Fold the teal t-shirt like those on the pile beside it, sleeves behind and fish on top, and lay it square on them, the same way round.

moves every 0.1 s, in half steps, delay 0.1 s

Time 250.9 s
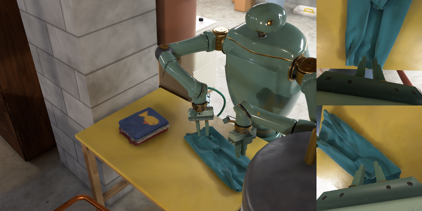C536 R545755544515595474402519511026e501687621 L580754511500599487587506549018e642701483

R495502489490466501500 L510488533496500499500
R495502489490468501500 L502492533496500499500
R497502491490468501500 L497500534495500497503
R497502491492470502500 L493504536492502497500
R496502492492470502500 L491504542492502497500
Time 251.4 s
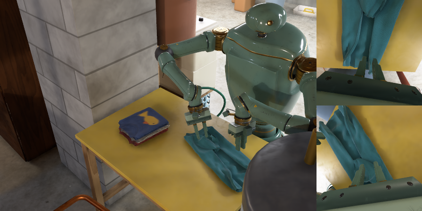C536 R543755541523593471404517479026e501688621 L581753520502598482587508549021e634698484

R496502492492472502500 L493504548491500496500
R496502492493474500500 L490504551489500498500
R496500492493476500500 L490504556489500498500
R497500493493478500500 L490506556491502496503e428492537
R498500496494480501500 L489506557491502496500e427492543
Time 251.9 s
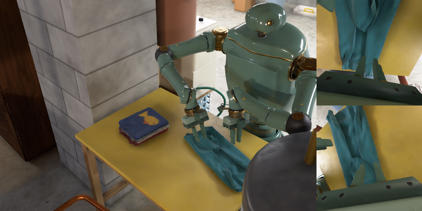C536 R542756539530591471412514454026e501689621 L578754533504596472587510547022e615695491

R498500496494484501500 L490504558489500498500e428488548
R499500497497490501500 L490504556488500497500
L491504554491502496500
L492504549492502497500
L492504545492500497500
